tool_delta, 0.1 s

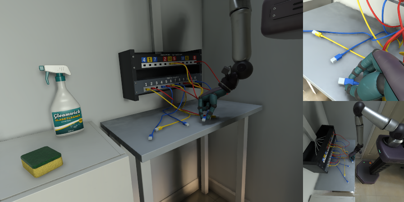R 212 218 657, -27 91 -31, -74 1 67, 3, tips 15 34 125, 16 58 126, 7 45 63, -10 43 56, -22 42 51. Base. Camera 1031, -2 20 98, 100 8 0

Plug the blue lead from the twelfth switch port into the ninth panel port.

R482490476496505509497t501516495i502485495m500500500r500500500l500500500 B500500500
